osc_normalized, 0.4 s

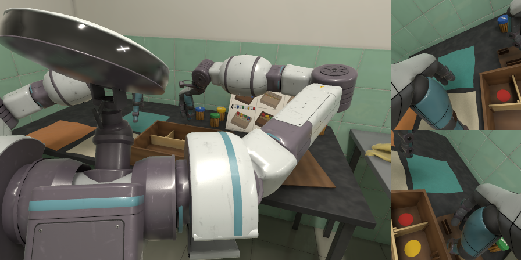R 799 -181 914, 1 1 -100, 94 34 1, 28, tips 22 34 153, 30 82 155, 6 82 154. L 758 39 947, 0 0 -100, -100 0 0, 119, tips 22 14 152, 30 -130 154, 6 -130 154. Base. Camera -237 -115 1334, 90 -9 -43, -9 -100 3

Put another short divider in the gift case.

[0.069, -0.173, -0.042, 0.001, 0.010, -0.413, 0.53, 0.000, 0.000, 0.000, 0.000, 0.000, 0.000, 0.000, 0.000, 0.000, 0.000, 0.000, 0.000, 0.000, 0.000, 0.000, -1.00, 0.000, 0.000, 0.000, 0.000, 0.000, 0.000, 0.000, 0.000, 0.000, 0.000, 0.000, 0.000]
